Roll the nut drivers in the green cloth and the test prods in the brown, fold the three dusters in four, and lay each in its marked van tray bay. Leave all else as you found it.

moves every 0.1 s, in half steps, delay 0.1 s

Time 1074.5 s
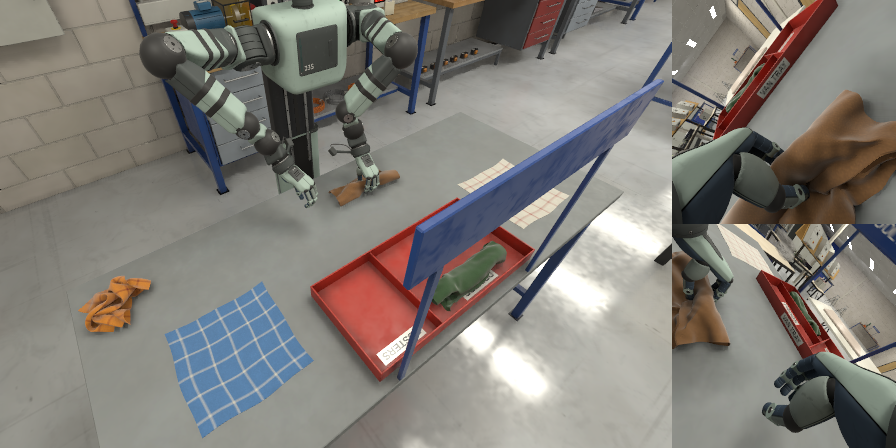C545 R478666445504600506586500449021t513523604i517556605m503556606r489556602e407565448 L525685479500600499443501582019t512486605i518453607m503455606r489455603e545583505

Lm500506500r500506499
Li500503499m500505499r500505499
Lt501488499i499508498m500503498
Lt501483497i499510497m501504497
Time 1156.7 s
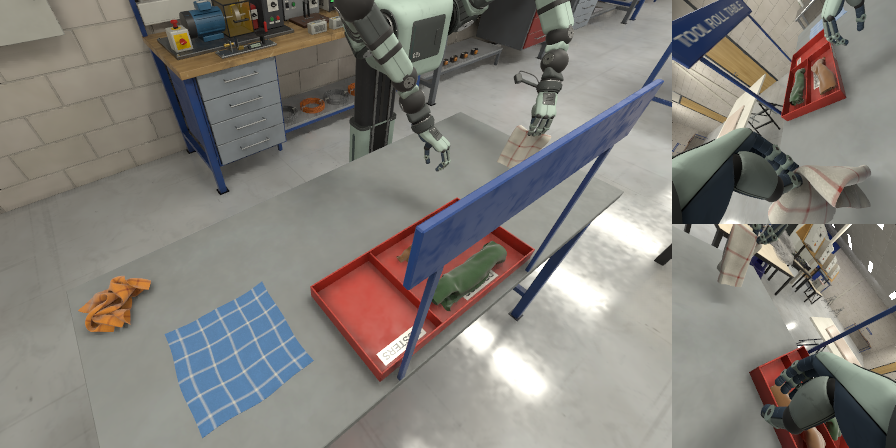C545 R574650468500600500583500444026t513520604i518559605m504558606r490559602e511546477 L654639491500600497518503598000t512471605i518459605m504460607r489462603e641537553

R491494497500512500500 L525492498496474499500
R491492497498510501500 L525490498495474497500
R488492495498510501500 L525490500493474498500
R488494495500512500500 L525490500494474500500
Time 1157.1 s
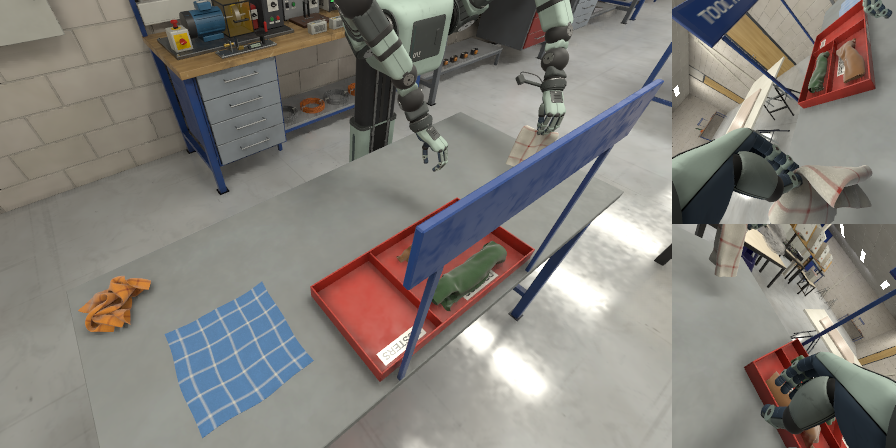C545 R572649466500600500577500437026t513520604i518559605m504558606r490559602e510544478 L659637490502600494498506600000t512471605i518459605m504460607r489462603e640535554

R491494497500512500500 L525492498496474499500
R490494495500512500500 L525492498495474497500
R490494495500512500500 L523492499495474497500
R488494495500512500500 L523492499496474499500
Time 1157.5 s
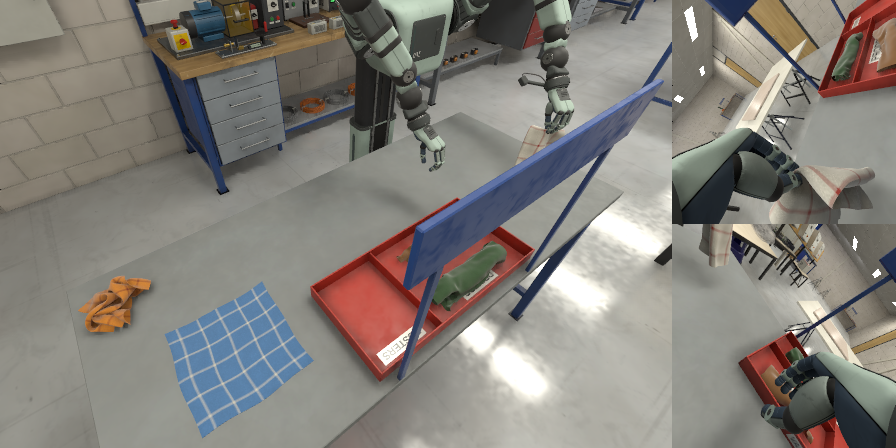C545 R570648464500600500570500429026t513520604i518559605m504558606r490559602e510542480 L666635489505599490476511597000t512471604i518459605m504460607r489462603e638534554

R488494495500512500500 L525490498494474500500
R490492495500512500500 L527490498494474500500
R491492497500512500500 L525492500496474499500
R489494497498512501500 L525492498495474497500
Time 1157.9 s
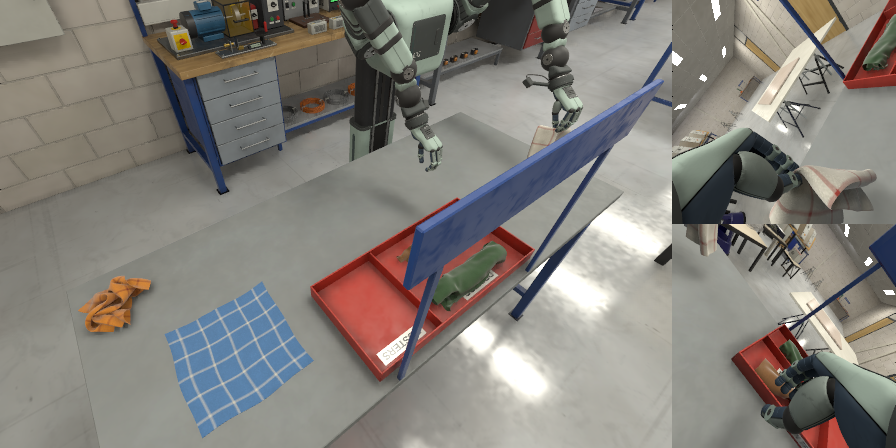C545 R567647463500600500564500424026t513520604i518559605m504558606r490559602e511541481 L671634488506599488460514591000t512470604i518459605m504460607r489462603e636534553

R488494495498512501500 L525492498495474497500
R490494495500512500500 L521492500496474499500
L513494502496484499500
hold
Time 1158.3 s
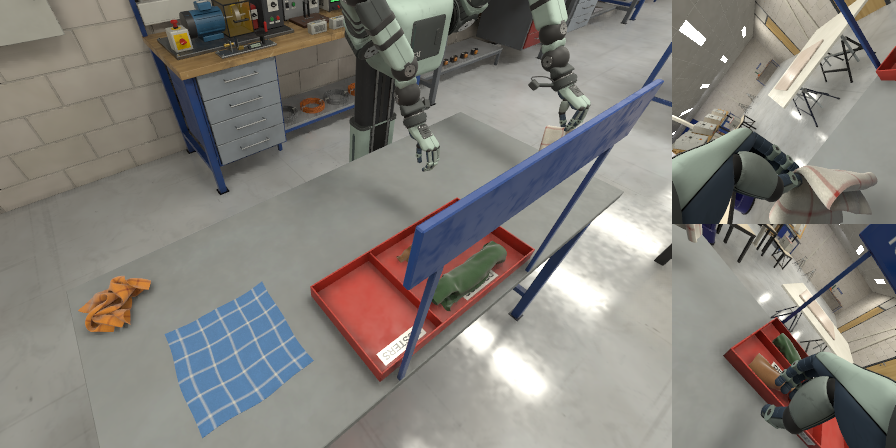C545 R565646462500600500558500418026t513520604i518559605m504558606r490559602e512539482 L676632487510598486444517581000t512470604i518459605m504460607r489462603e634534552

R499498503
L501500502
hold
hold
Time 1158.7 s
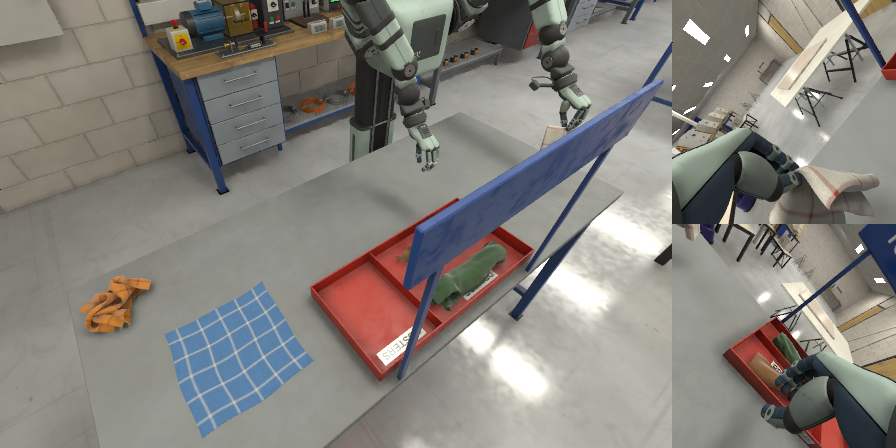C545 R565646462500600500558500418026t513520604i518559605m504558606r490559602e512539482 L676632487510598485443518580000t512470604i518459605m504460607r489462603e634534551

hold
R501498504
hold
hold
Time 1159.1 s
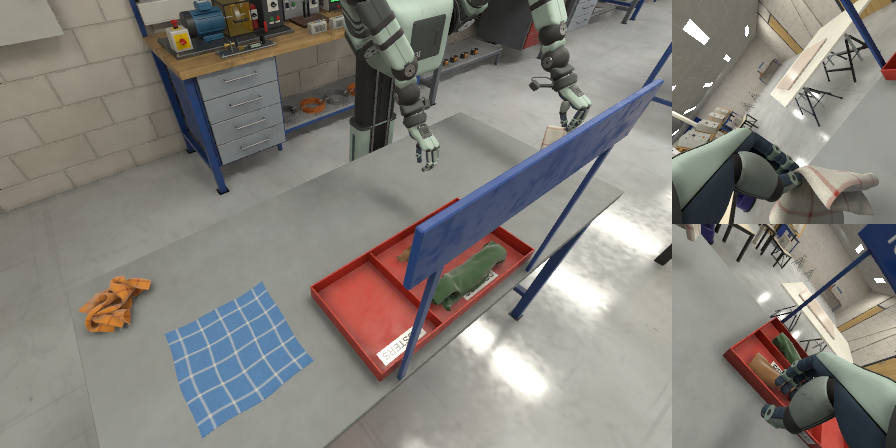C545 R565646462500600500558500418026t513520604i518559605m504558606r490559602e512539482 L676632487510598485443518580000t512470604i518459605m504460607r489462603e634534551

hold
B500499500
B500496500
B500491500
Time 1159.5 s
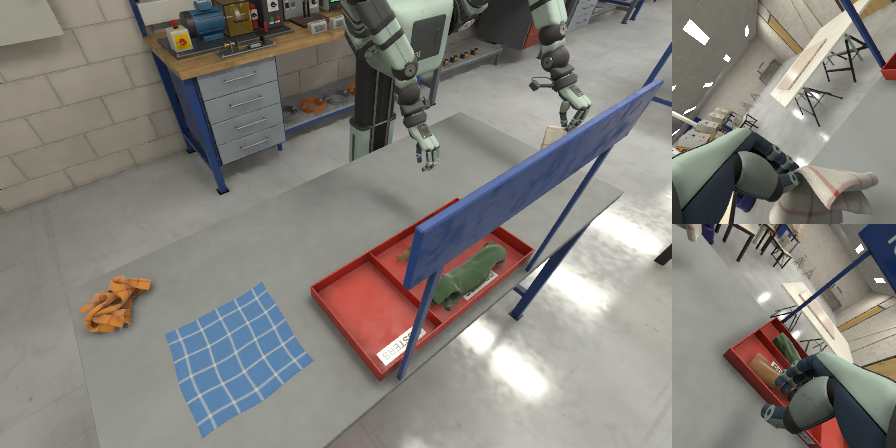C545 R565646462500600500558500418026t513520604i518559605m504558606r490559602e511539482 L676632487510598485443518580000t512470604i518459605m504460607r489462603e633534551

B501485500
B501480500
B501476500
B502471500
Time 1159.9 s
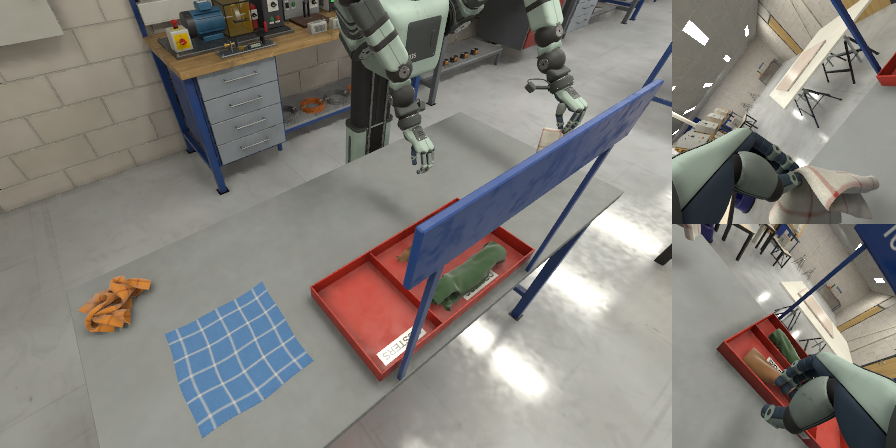C545 R559646457500600500558500418026t513520604i518559605m504558606r490559602e505539477 L669632482510598485443518580000t512470604i518459605m504460607r489462603e627534546

B502467500
B502463500
B502459500
B502455500
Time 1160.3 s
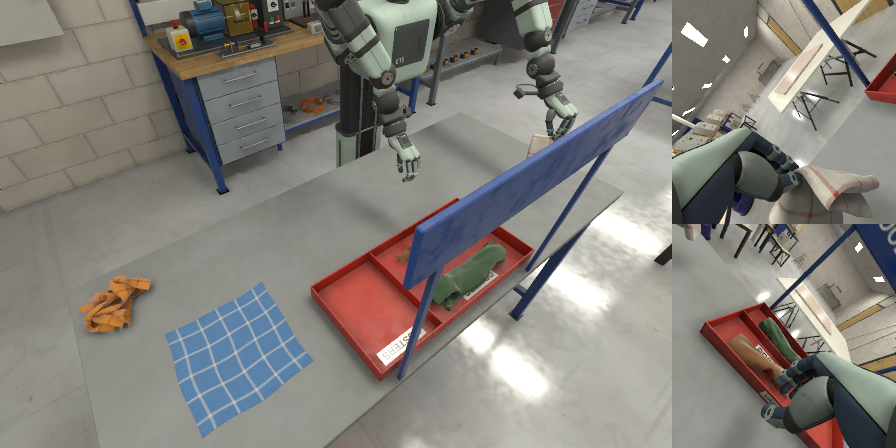C545 R546646447500600500558500418026t513520604i518559605m504558606r490559602e492539467 L657632472510598485443518580000t512470604i518459605m504460607r489462603e614534536

B502452501
B502449501
B503446500
B503442500
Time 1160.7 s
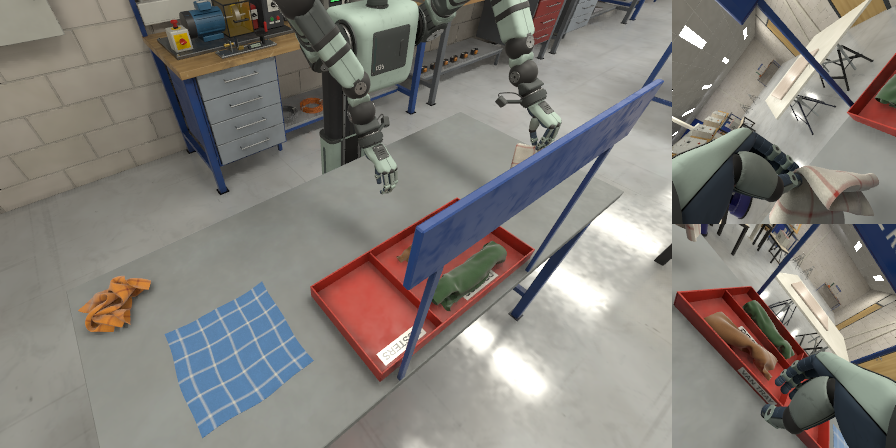C545 R529646433500600500558500418026t513520604i518559605m504558606r490559602e475539453 L639632459510598485443518580000t512470604i518459605m504460607r489462603e596534523

R498500501 B503440500
B503439500
B503437500
B503435500
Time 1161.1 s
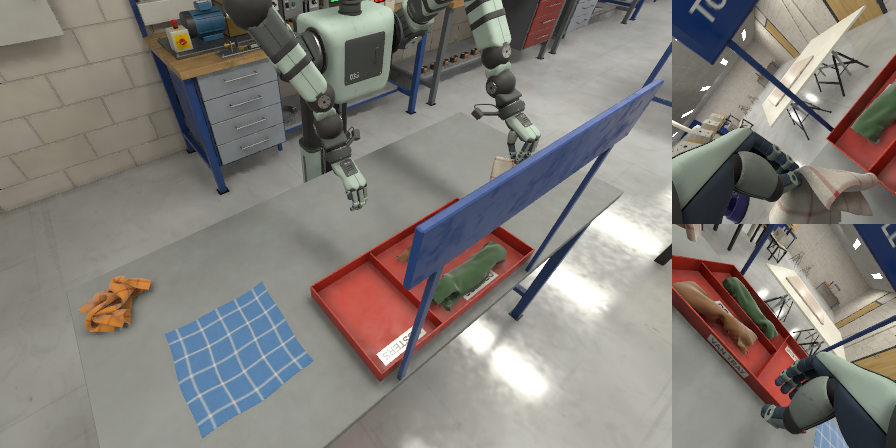C545 R510646419500600500558500418026t513520604i518559605m504558606r490559602e459539441 L620632444510598485443518580000t512470604i518459605m504460607r489462603e581534511

B503435500
B503434500
L499498503 B503435501
B503435501
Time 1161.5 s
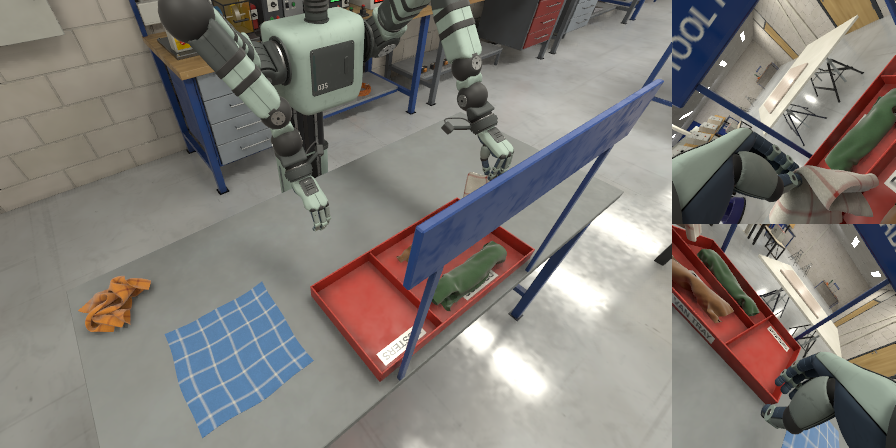C545 R487646401500600500558500418026t513520604i518559605m504558606r490559602e436539423 L597632427510598485443518580000t512470604i518459605m504460607r489462603e558534493

B503434500
B503435500
B503437500
B503439500
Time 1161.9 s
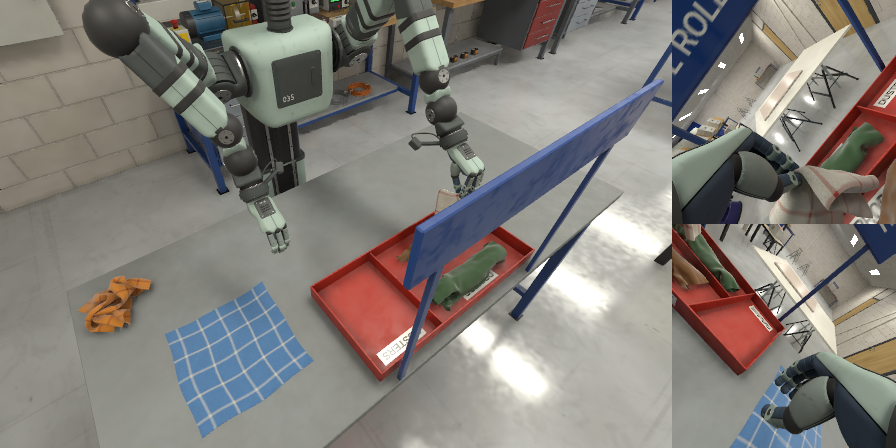C545 R462646381500600500558500418026t513520604i518559605m504558606r490559602e408539401 L572632407510598485443518580000t512470604i518459605m504460607r489462603e530534471

B503441500
B503443500
B503445500
B503449500
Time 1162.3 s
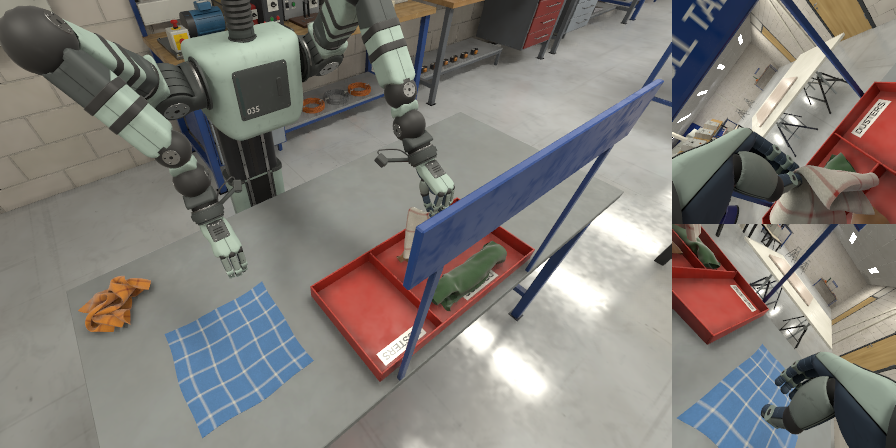C545 R444646368500600500558500418026t513520604i518559605m504558606r490559602e393539390 L555632394510598485443518580000t512470604i518459605m504460607r489462603e514534460

B502451500
B502455500
B502459501
B502463501
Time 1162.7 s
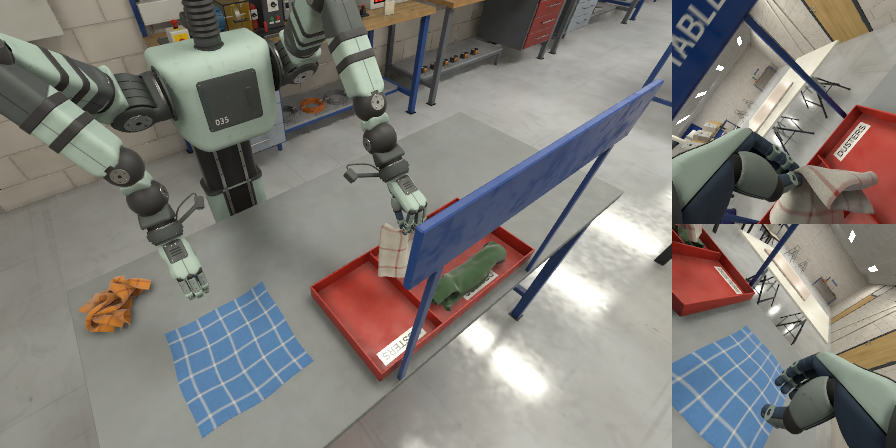C545 R426646354501600500558500418026t513520604i518559605m504558606r490559602e373539374 L536632380510598485443518580000t512470604i518459605m504460607r489462603e494534444

B502467500
B502471500
B501477500
B500481500
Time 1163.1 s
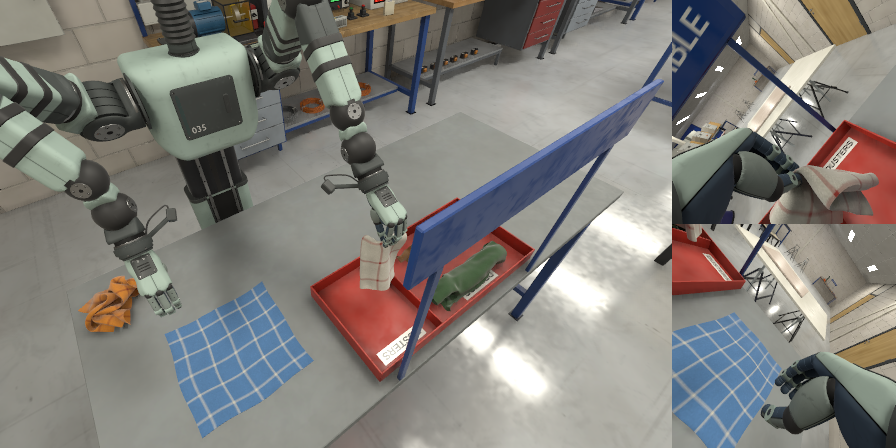C545 R416646346500600500558500419026t513520604i518559605m504558606r490559602e363539366 L526632372510598485443518580000t512470604i518459605m504460607r489462603e484534436

B500486500
B501491500
B501496500
hold
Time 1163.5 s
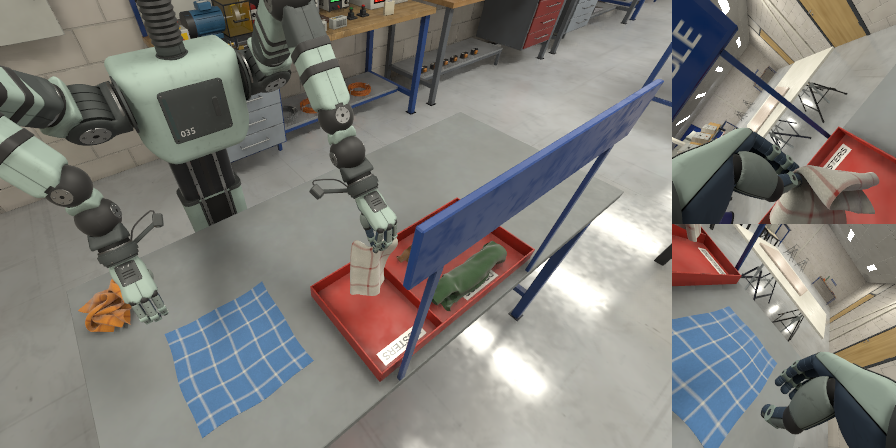C545 R412646343501600500558500419026t513520604i518559605m504558606r490559602e360539363 L523632369510598485443518580000t512470604i518459605m504460607r489462603e481534434

hold
hold
hold
hold
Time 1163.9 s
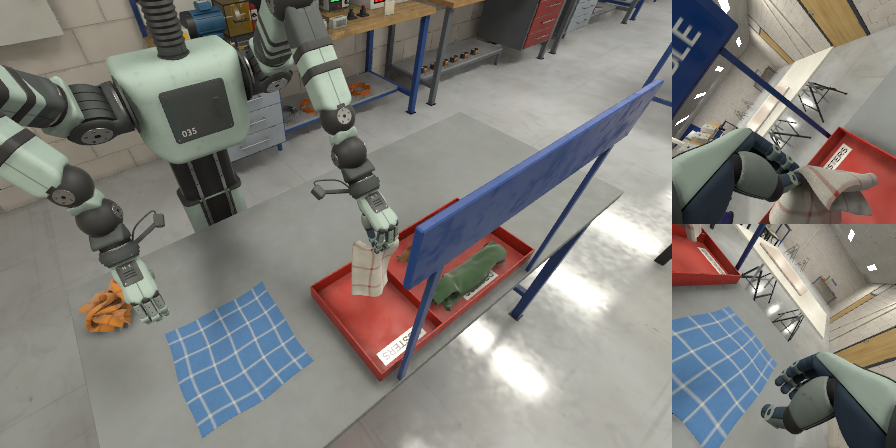C545 R413646343500600500558500419026t513520604i518559605m504558606r490559602e359539363 L523632369510598485443518580000t512470604i518459605m504460607r489462603e481534433

hold
hold
hold
hold
